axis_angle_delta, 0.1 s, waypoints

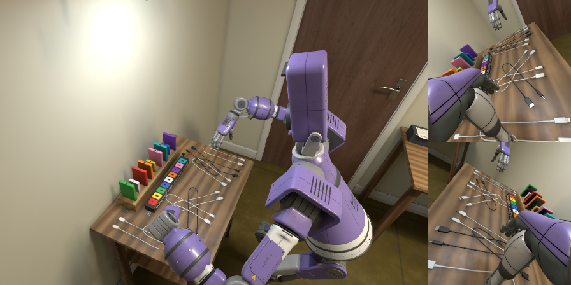R 461 -267 122, 1 3 -100, 34 94 3, 96, tips 15 -12 123, 21 106 124, 4 106 125, -13 107 122. L 458 273 119, 1 -4 -100, -34 94 -4, 96, tips 15 12 123, 21 -106 124, 4 -106 125, -12 -107 122. Base. Camera 179 750 1049, 24 -71 -66, -92 -38 8

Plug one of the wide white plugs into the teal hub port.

right position: 0.0 -0.2 -0.1; rotation: -0.15 -0.57 -0.81 0.7; thumb: 0.0 0.0 0.0; index: 0.0 0.0 0.0; middle: 0.0 0.0 0.0; ring: 0.0 0.0 0.0
left position: 0.0 -0.2 0.1; rotation: 0.48 0.56 0.68 0.5
base: -0.3 -3.6 -0.1
